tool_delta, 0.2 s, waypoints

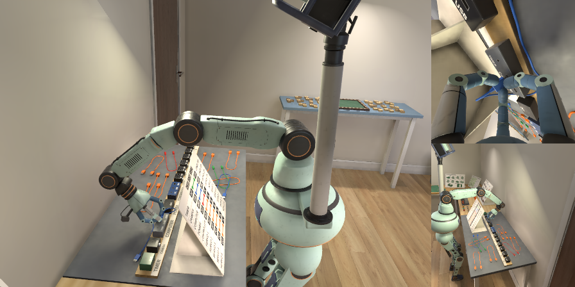R -185 790 1020, 70 71 -4, -33 37 87, 13, tips 0 -17 133, 9 5 130, -15 9 133. Base. Camera 843, 2 41 91, 100 -4 0

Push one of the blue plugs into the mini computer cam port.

R503502498500500500487t500506497i498499498m508493493 B500500500
